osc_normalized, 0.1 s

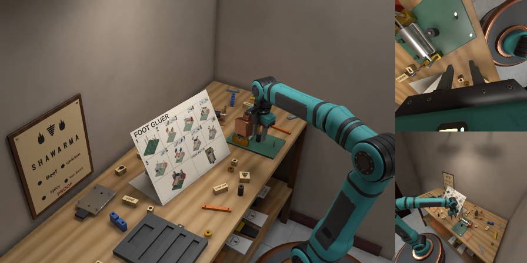R 426 -231 117, 0 0 -100, -96 28 0, 37. Base. Camera -43 1081 1110, 41 -70 -58, -86 -51 2

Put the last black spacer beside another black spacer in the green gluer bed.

[-0.043, 0.178, 0.003, 0.004, -0.010, -0.024, 0.33, 0.000, 0.000, 0.000]
